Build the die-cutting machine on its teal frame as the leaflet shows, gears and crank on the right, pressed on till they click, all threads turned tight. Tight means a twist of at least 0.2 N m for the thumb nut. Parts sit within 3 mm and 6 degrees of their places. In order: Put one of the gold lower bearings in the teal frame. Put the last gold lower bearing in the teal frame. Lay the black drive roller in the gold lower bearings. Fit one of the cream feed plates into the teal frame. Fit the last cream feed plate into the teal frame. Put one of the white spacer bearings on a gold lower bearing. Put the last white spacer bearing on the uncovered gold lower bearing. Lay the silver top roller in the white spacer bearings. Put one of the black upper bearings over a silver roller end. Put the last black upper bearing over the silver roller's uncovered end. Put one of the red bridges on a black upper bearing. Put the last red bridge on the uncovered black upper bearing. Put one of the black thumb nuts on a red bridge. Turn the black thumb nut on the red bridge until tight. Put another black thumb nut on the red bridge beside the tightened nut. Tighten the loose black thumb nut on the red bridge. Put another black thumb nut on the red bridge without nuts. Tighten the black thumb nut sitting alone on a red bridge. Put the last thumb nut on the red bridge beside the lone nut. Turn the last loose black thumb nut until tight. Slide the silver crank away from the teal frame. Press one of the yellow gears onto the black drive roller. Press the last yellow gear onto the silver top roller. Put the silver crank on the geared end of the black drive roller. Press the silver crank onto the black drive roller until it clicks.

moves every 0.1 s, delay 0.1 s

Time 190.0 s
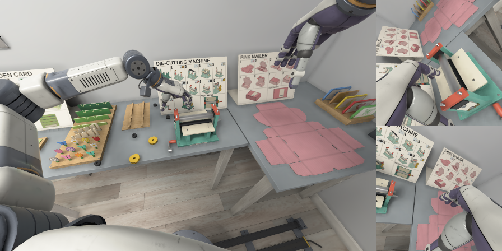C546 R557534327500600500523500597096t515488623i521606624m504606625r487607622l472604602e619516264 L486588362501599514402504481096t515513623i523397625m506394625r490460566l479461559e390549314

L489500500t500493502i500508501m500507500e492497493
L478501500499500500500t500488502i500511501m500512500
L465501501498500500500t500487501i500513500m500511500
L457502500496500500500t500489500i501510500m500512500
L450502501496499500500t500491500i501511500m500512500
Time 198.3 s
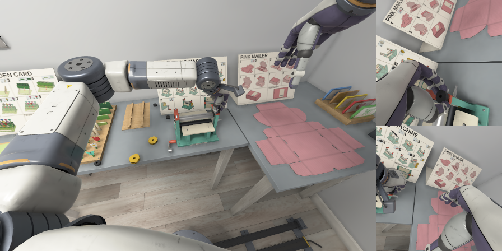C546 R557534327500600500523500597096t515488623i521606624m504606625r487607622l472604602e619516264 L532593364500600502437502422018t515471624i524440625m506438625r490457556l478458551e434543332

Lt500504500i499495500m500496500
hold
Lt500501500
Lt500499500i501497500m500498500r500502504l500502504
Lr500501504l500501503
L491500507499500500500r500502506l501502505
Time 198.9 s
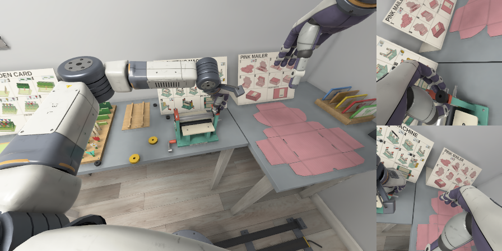C546 R557534327500600500523500597096t515488623i521606624m504606625r487607622l472604602e619516264 L532593364500600502437502422026t515475624i523434625m506433625r490458557l478459552e434543332

L480500514498500500500r500500504l500500503
L481500501r500500503l500500503
L495500476r500500502l500500502
L518499469r500500502
L539500479i500508499r500500502l501500501e536496505
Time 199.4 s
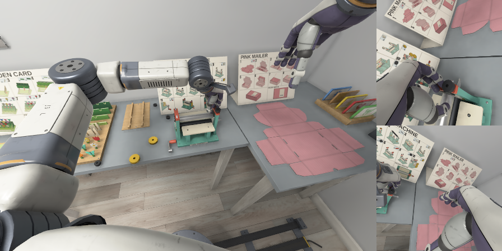C546 R557534327500600500523500597096t515488623i521606624m504606625r487607622l472604602e619516263 L527593364501600501438501422031t515474624i523425626m506432625r490459563l478460557e428543331

L536500502499502501500i500516498l501500501e533497504
L517500524i500507499m501507498r500501501e519500502
L484500532i500501500r500501501l500501501
L462502518i500498500
L463502495
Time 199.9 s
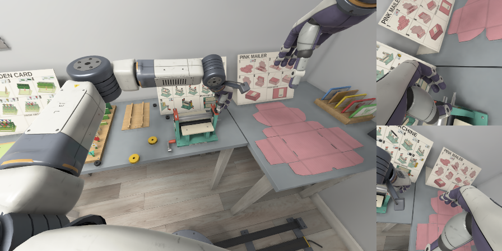C546 R557534327500600500523500597096t515488623i521606624m504606625r487607622l472604602e618516264 L535592367500600500436499423029t522477625i524435625m506432625r490460566l479460559e437543333

L484500472t490493499
L517500467t498498500
L541500478e535497505
L537501501t501500500i500516498e533497504
L517500523i500507499
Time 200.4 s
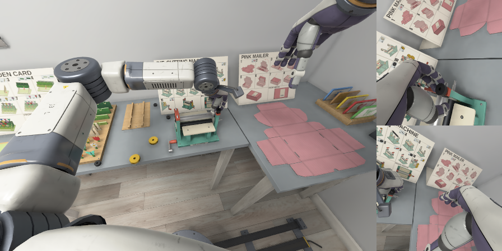C546 R557534327500600500523500597096t515488623i521606624m504606625r487607622l472604602e619516263 L533593360500600500438500422031t514474624i524428626m505427626r490460566l478461559e434543332

L484500532i500501500
L462501518
L463501494t492497500i500498501
L484500472t489494499
L517500467t498498499e510494501
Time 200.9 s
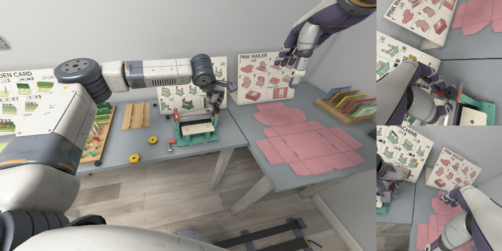C546 R557534327500600500523500597096t515488623i521606624m504606625r487607622l472604602e619516264 L527593367500600500437500422028t517475625i524433625m506433625r490460566l479461559e430544332

L540501479t500499500e535496505
L537501501t501500500i500516497e535500505
L518501523i500508498e520505503
L484500531i500501500e490503499
L462501518t500501500i500498501e468502496
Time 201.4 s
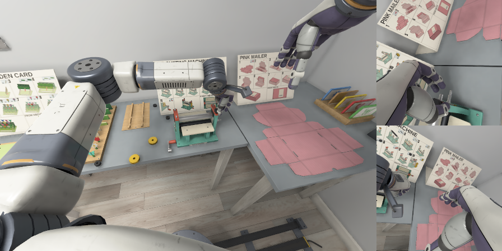C546 R557534327500600500523500597096t515488623i521606624m504606625r487607622l472604602e618516265 L537593364499600500437500423025t515473624i523434624m506432625r490460566l479461559e438544334

L463501494t491498500e466500495
L484500473i500499500e479496496
L516500467
L540500478t500499500i501506499
L537501501t501500500i501515498
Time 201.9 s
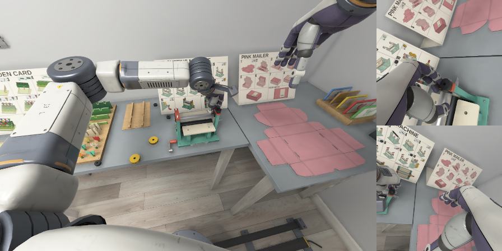C546 R557534327500600500523500597096t515488623i521606624m504606625r487607622l472604602e619515263 L529593361501600501438501422033t514474625i522419627m506433625r490460566l479461559e431542331

L517501523i500507499
L484500532i500501500
L462501517i500499500e468500496
L464501494t491496499e466498495
L484500472i500499500e480495496
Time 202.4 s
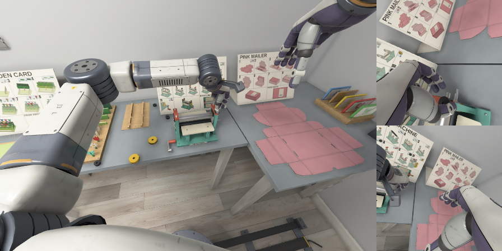C546 R557534327500600500523500597096t515488623i521606624m504606625r487607622l472604602e618516264 L531593368499600500437499423032t524480625i524434625m506433625r490460566l479461559e433544333

L517500467e509495501
L540501478t501500500
L537501501t501500500i501515498
L517501523i500507499
L484499532i500501500
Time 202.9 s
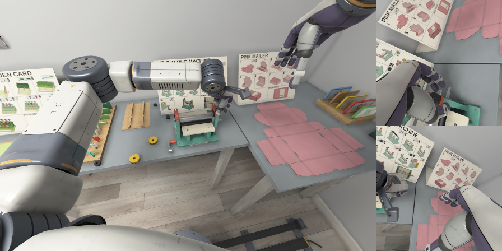C546 R557534327500600500523500597096t515488623i521606624m504606625r487607622l472604602e618516264 L536593360500600500437500422027t515474624i524432625m506431625r490460566l479461559e437543333

L462501517
L463501494t491497500i500498501e466498495
L484501472t489494499e480494496
L517500467
L540501478t501500500i501506499
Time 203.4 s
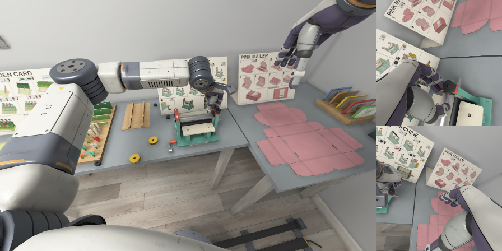C546 R557534327500600500523500597096t515488623i521606624m504606625r487607622l472604602e619516263 L527593364500600501437501422030t514474624i523427626m506433625r490460566l479461559e429543331

L537501502i500516498
L518501523i500508498
L484499531i500501500e489502499
L462500517i500498500e468500496
L463501494t491496499e466499495
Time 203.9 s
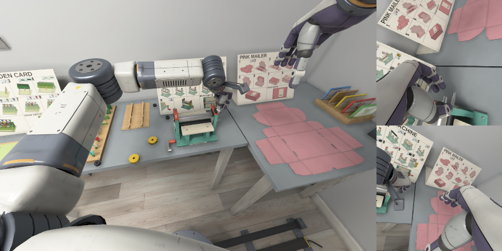C546 R557534327500600500523500597096t515488623i521606624m504606625r487607622l472604602e618516264 L535593367500600499436499423029t523477625i524435625m506433625r490460566l479461559e437544333

L484501472i500499500e479496496
L517500467
L540500479t501500500
L538501500t501500500i501515498
L520500520i500508499
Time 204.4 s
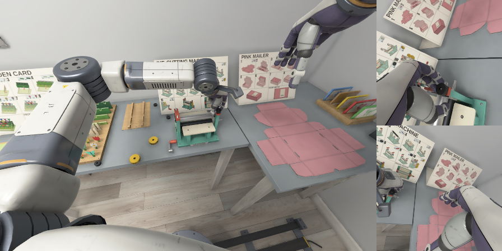C546 R557534327500600500523500597096t515488623i521606624m504606625r487607622l472604602e619515263 L532593361500600501438500421031t514474624i524427626m504429626r490460566l479461559e434542331

L485500531i500501500
L462501517e468501496
L463501495t492496499i500498500e466498495
L484500473t489494499e479495496
L512500471t498498500
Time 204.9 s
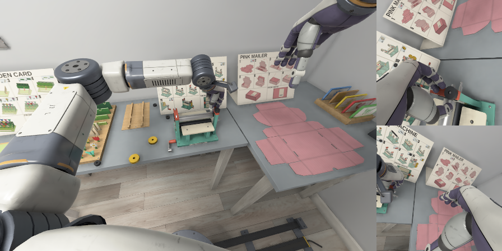C546 R557534327500600500523500597096t515488623i521606624m504606625r487607622l472604602e619516264 L527593367500600500437500422027t517475624i524433625m506433625r490460566l479461559e430544332

L528501487t500500501
L527501497i502512499
L510501503i501512499m501501500
L496500506i500503500
Li500499500
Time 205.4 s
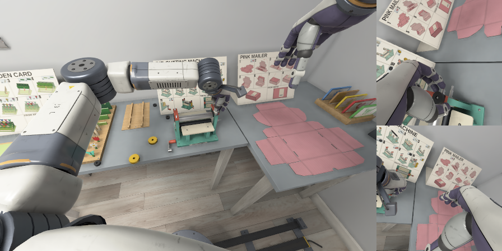C546 R557534327500600500523500597096t515488623i521606624m504606625r487607622l472604602e618516264 L533593363499600500437500422026t515474625i523434625m506432625r490460566l479461559e434544333

Li500497500
hold
L501500499
Lt500493499i500504500m500505500
hold
